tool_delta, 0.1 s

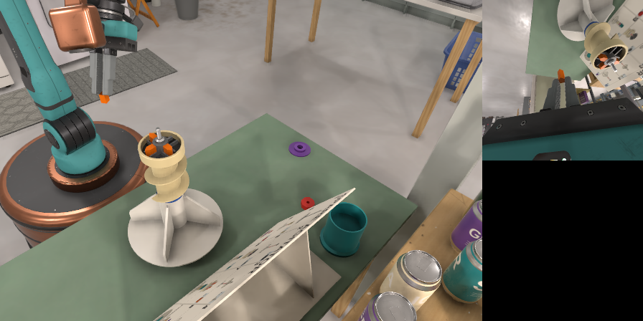R -257 357 564, -10 85 -52, 98 0 -19, 11. Base. Camera 724, 1 69 72, 100 -2 0

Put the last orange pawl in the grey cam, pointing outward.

R498525490514500522499
